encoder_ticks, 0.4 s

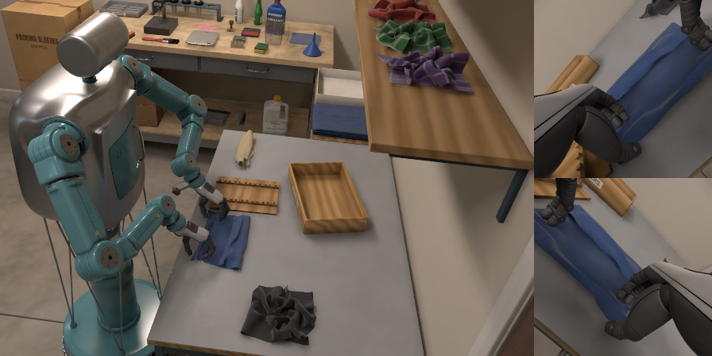R joints 36 33 -80 115 -1 -79 78, 373 -91 815, 2 0 -100, 100 7 2, 38, tips 14 20 124, 21 73 126, 4 74 125. L joints 48 34 -93 114 4 -78 89, 382 95 815, 2 0 -100, -100 6 -2, 38, tips 15 -20 124, 21 -73 125, 4 -73 125. Torso joints 366. Base. Camera 673 -1177 1960, -7 80 -59, 99 13 6
2460,2426,1139,3359,2042,1150,2940,38,14,20,124,21,73,126,4,74,125,2600,2437,991,3348,2094,1165,3058,38,15,-20,124,21,-73,125,4,-73,125,366,0,0,2048

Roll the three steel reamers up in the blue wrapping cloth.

2468,2426,1127,3353,2043,1153,2949,31,15,25,124,21,69,126,4,70,125,2599,2437,990,3343,2093,1170,3058,32,15,-24,124,21,-70,125,4,-69,125,366,0,0,2048
